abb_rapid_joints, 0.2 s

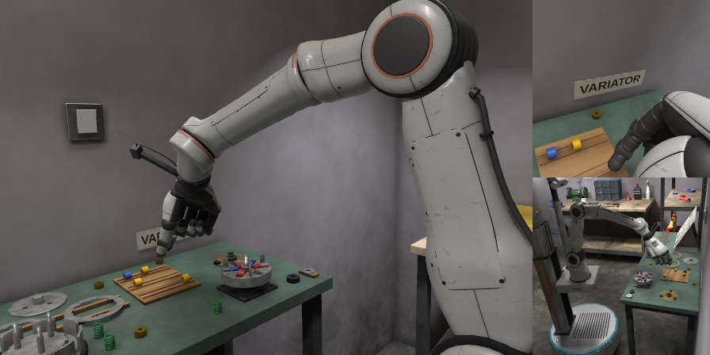R joints 10 8 102 -40 42 69, 701 -148 104, 32 19 -93, 45 -89 -3, 8, tips 30 45 177, 30 88 178, 9 62 105, -14 56 94, -30 54 88. Torso joints 365. Camera 66 444 370, 53 -84 -14, -85 -53 -3
MoveAbsJ [10.1,8.5,101.9,-40.4,41.6,69.1], vmax, fine, tool0;
g_MoveTo 7.9;
Set_thumb [30.0,45.5,177.1];
Set_index [29.8,87.5,178.1];
Set_middle [8.5,61.8,105.4];
Set_ring [-14.2,56.4,94.5];
Set_little [-30.2,53.6,87.9];
Set_torso [364.7];

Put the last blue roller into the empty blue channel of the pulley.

MoveAbsJ [4.6,13.9,96.8,-54.0,51.7,89.5], vmax, fine, tool0;
g_MoveTo 7.6;
Set_thumb [30.0,45.6,177.1];
Set_index [29.8,87.0,177.8];
Set_middle [8.5,61.1,106.2];
Set_ring [-14.3,56.4,94.5];
Set_little [-29.4,53.9,88.2];
